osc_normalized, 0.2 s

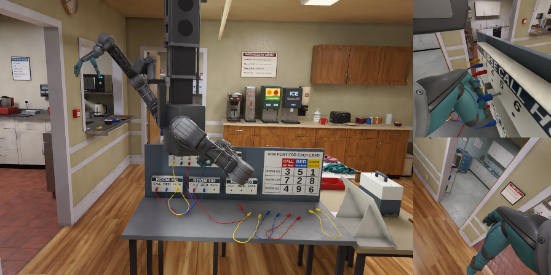R 470 -253 809, 0 0 -100, 100 0 0, 96, tips 15 -12 123, 21 106 124, 4 106 125, -13 107 122. L -194 -109 258, -18 -46 -87, -93 38 0, 3, tips 17 -34 106, 18 -59 107, 7 -45 62, -10 -44 56. Base. Camera 468 1631 812, -35 -92 -19, -93 35 3

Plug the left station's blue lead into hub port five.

[0.000, 0.000, 0.000, 0.000, 0.000, 0.000, -1.00, 0.000, 0.000, 0.000, 0.000, 0.000, 0.000, 0.000, 0.000, 0.000, 0.000, 0.000, 0.000, 0.001, -0.016, 0.000, 0.000, 0.000, 0.000, 1.00, 0.000, 0.000, 0.000, 0.000, 0.000, 0.000, 0.000, 0.000, 0.007, 0.000, 0.000, 0.000, 0.000, 0.000, 0.000]
